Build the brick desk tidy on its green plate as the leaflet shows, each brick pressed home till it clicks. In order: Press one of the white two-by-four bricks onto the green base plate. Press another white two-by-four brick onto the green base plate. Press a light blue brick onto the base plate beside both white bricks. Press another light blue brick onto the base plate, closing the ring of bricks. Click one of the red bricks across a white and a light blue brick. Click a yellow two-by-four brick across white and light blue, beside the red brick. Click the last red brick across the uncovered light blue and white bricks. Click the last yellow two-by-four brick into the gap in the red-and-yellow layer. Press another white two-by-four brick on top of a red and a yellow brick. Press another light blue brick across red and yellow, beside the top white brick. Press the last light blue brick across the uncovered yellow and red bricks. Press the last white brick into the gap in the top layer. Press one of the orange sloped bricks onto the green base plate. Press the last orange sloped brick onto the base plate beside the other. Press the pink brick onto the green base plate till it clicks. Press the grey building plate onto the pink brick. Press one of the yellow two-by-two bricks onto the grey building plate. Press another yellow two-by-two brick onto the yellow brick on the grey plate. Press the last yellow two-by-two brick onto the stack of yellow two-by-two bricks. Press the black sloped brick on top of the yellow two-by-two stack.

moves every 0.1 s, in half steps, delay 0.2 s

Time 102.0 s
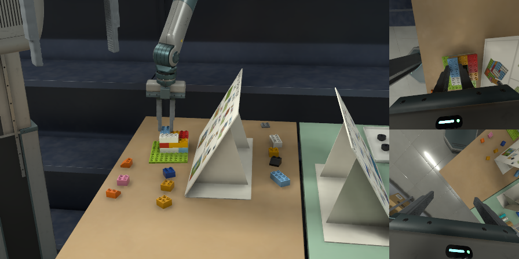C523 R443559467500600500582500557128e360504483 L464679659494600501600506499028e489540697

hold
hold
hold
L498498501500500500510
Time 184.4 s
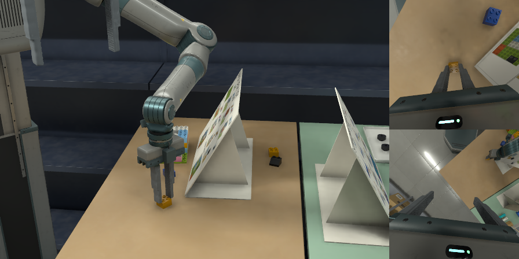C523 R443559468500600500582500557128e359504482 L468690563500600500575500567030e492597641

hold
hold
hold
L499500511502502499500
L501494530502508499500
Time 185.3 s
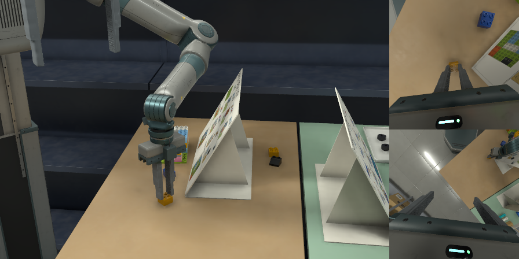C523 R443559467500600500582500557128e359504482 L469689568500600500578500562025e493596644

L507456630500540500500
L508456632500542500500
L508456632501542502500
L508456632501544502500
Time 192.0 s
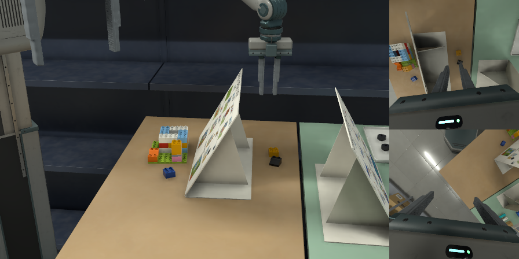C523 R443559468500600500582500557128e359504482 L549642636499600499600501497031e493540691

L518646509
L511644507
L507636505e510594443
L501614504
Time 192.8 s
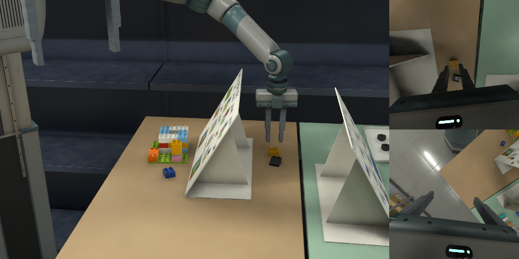C523 R443559467500600500582500557128e359504482 L556682639499600499600501497031e497566677

L497522503
hold
L497506500
hold
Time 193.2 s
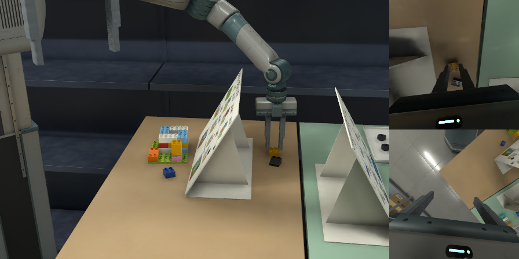C523 R443559468500600500582500557128e359504482 L556690639500600500600500497031e497571674

hold
hold
L497502500500498500469
hold
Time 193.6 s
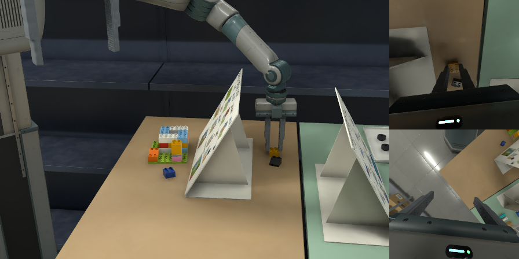C523 R443559467500600500582500557128e359504482 L556690639500600500600500497031e497571674

hold
hold
L496490498
L496468498
L495432497
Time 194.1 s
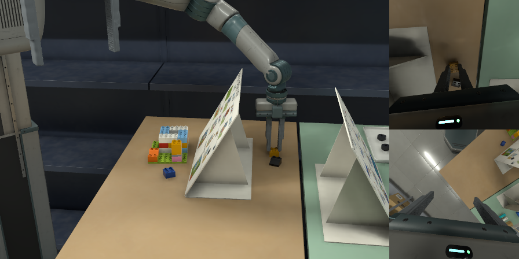C523 R443559467500600500582500557128e359504482 L556690639500600500600500498025e497571674

L491392495
L487366493
L482352491
L480348491
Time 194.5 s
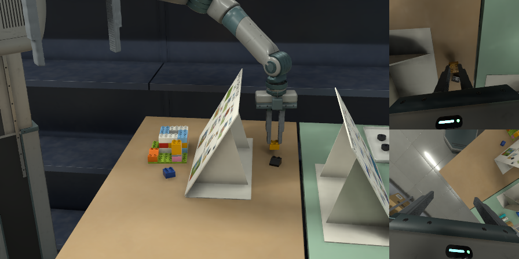C523 R443559468500600500582500557128e359504482 L555681638500600500600500498025e497566677

L477348488
L473348486
L466350484
L458352483
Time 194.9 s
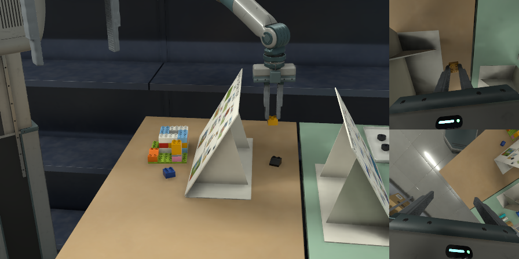C523 R443559467500600500582500557128e359504482 L553658636501600500600499498025e496551686

L448354480
L434362476
L421372471
L400394468
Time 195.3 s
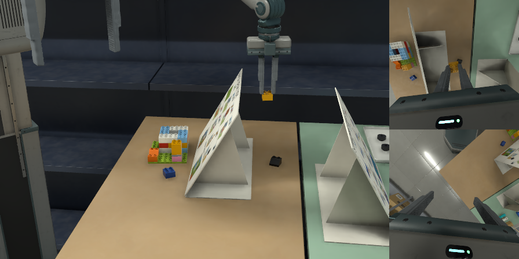C523 R443559468500600500582500557128e359504482 L547635634501600500600499498025e492539692

L382422464e476462527
L367462466e479470522
L360502469e482478519
L360538479e489488512
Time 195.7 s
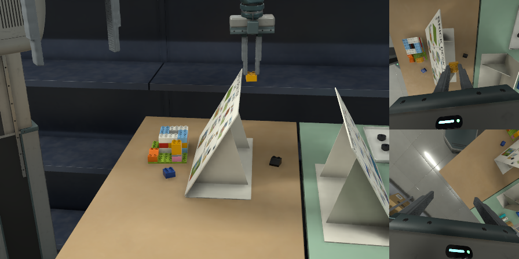C523 R443559467500600500582500557128e359504482 L532619629501600500600499498025e488529698

L366566490
L373584499
L383596507498502501500
L388604511
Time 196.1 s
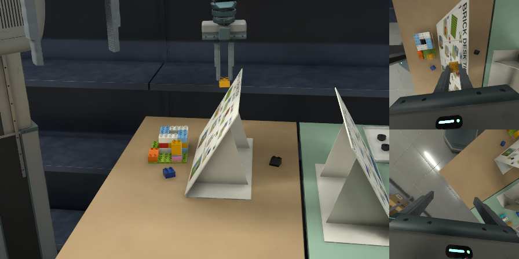C523 R443559467500600500582500557128e359504482 L511625626501600500600499498025e485526701

L394610511
L398614513
L402616512
L406616511
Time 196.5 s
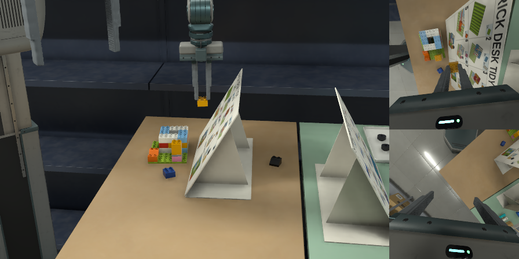C523 R443559468500600500582500557128e359504483 L495641628500600500600500497025e486527700

L412614512
L425604509
L442586508
L463560504
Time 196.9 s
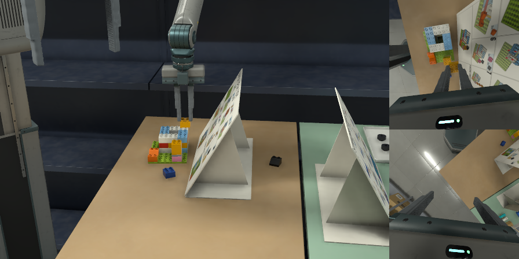C523 R443559467500600500582500557128e359504483 L481660630500600500600500497025e490537695

hold
L488512502
hold
hold
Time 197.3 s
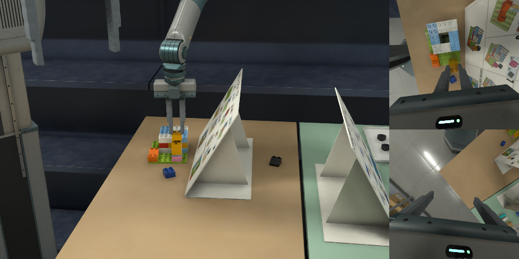C523 R443559468500600500582500557128e359504483 L475670630500600500600500497025e492546692

hold
hold
L497502500
L497508500
L496512501
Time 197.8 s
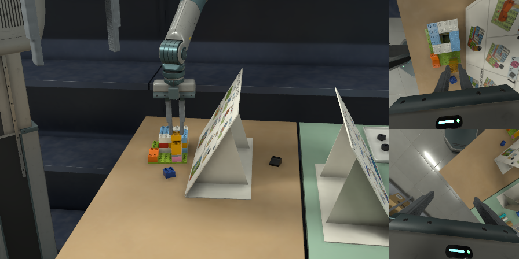C523 R443559467500600500582500557128e359504483 L475670631500600500600500497025e492546692

L496514501
L494522499
L494528499
L496526501
